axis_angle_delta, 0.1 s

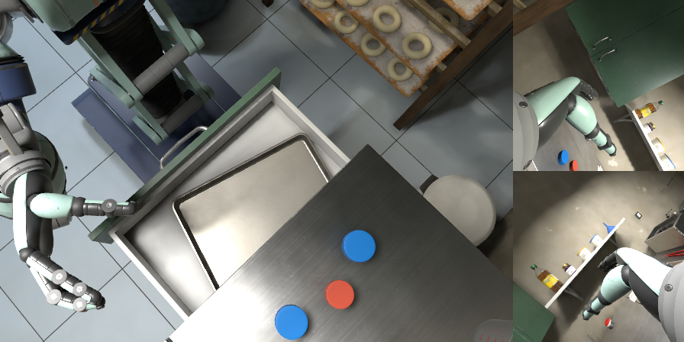R 567 -273 607, 85 53 1, 52 -84 17, 89, tips 15 -3 126, 21 99 126, 4 102 126, -12 102 122. L 496 236 523, 68 -72 16, -73 -69 0, 96, tips 15 12 123, 21 -106 124, 4 -106 125, -13 -107 122. Camera 696 -169 1105, -16 15 -98, 69 72 0

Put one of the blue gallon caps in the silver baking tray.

right position: 2.7 0.7 -4.8; rotation: -0.66 0.72 0.19 7.7; gripper: 7.5; thumb: 0.0 1.5 0.2; index: 0.0 -0.8 0.2; middle: 0.0 -0.5 0.0; ring: 0.0 -0.1 0.0
left position: 0.0 0.0 0.0; rotation: -0.52 -0.84 -0.14 0.1
